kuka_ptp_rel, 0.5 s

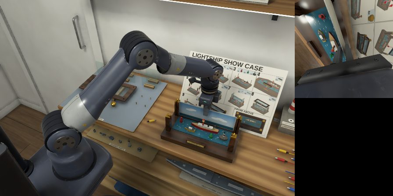R joints 37 59 57 0 64 -128, 531 -351 97, 0 -1 -100, 100 3 0, 12. Torso joints 575. Base. Camera -258 -539 877, 64 40 -66, 48 -88 -6

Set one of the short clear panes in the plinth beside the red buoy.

PTP_REL {A1 -0.61, A2 -4.79, A3 0.05, A4 0.01, A5 4.74, A6 0.58}
